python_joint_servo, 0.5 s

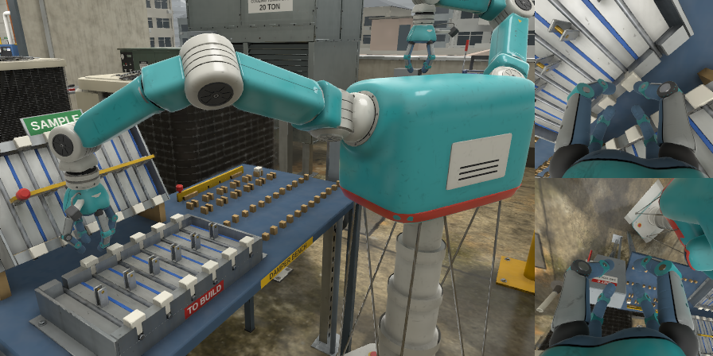R joints 134 74 -81 120 -40 97 166, 269 -197 397, 1 0 -100, 0 100 0, 40, tips 0 -27 123, 26 0 123, 0 26 123, -26 0 123. L joints 68 125 -113 75 -52 61 69, 130 786 105, 2 1 -100, -50 86 0, 40, tips 0 27 122, 24 0 122, 0 -27 123, -25 0 123. Torso joints 442. Base. Camera -651 765 488, 85 -40 -34, -43 -90 -1
right.servo_j([2.337, 1.299, -1.419, 2.088, -0.705, 1.693, 2.898])
right.gripper.move(0.040)
right.move_thumb(0.000, -0.027, 0.123)
right.move_index(0.026, 0.000, 0.123)
right.move_middle(0.000, 0.026, 0.123)
right.move_ring(-0.026, 0.000, 0.123)
left.servo_j([1.186, 2.184, -1.973, 1.311, -0.904, 1.058, 1.208])
left.gripper.move(0.040)
left.move_thumb(0.000, 0.027, 0.122)
left.move_index(0.024, 0.000, 0.122)
left.move_middle(0.000, -0.027, 0.123)
left.move_ring(-0.025, 0.000, 0.123)
torso.move(0.442)
base.move(0.000, 0.000, 0.000)

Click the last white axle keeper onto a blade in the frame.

right.servo_j([2.338, 1.299, -1.418, 2.084, -0.704, 1.695, 2.897])
right.move_index(0.027, 0.000, 0.123)
right.move_middle(0.000, 0.027, 0.123)
right.move_ring(-0.027, 0.000, 0.123)
left.servo_j([1.138, 2.266, -1.712, 1.771, -1.161, 1.055, 1.702])
left.gripper.move(0.059)
left.move_thumb(0.000, 0.036, 0.122)
left.move_index(0.036, 0.000, 0.123)
left.move_middle(0.000, -0.037, 0.122)
left.move_ring(-0.036, 0.000, 0.123)
torso.move(0.441)
